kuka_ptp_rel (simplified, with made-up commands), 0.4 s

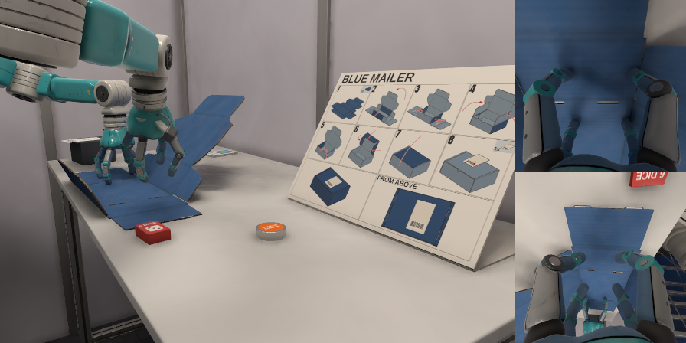R joints 59 53 -62 101 -97 70 98, 468 -177 93, 7 31 -95, -76 64 16, 58, tips 0 -36 123, 35 0 123, 0 35 123, -35 0 123. L joints 58 34 -63 85 -114 86 105, 479 158 15, 0 0 -100, 68 74 0, 102, tips 0 58 123, 57 0 123, 0 -57 123, -58 0 123. Torso joints 521. Base. Camera 247 -930 244, 50 84 -21, 85 -52 -2

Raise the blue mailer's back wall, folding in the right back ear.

R: PTP_REL {A1 -1.63, A2 -2.03, A3 1.86, A4 -13.54, A5 5.91, A6 -2.09, A7 -14.30}
R: GRIP(58.7)
L: PTP_REL {A1 -0.02, A2 0.02, A3 0.01, A4 -0.05, A5 0.02, A6 -0.03, A7 -0.06}
L: GRIP(107.7)
L: SET_index({index_x 1.2, index_y 0.0, index_z 0.2})
L: SET_middle({middle_x 0.0, middle_y -0.1, middle_z -1.0})
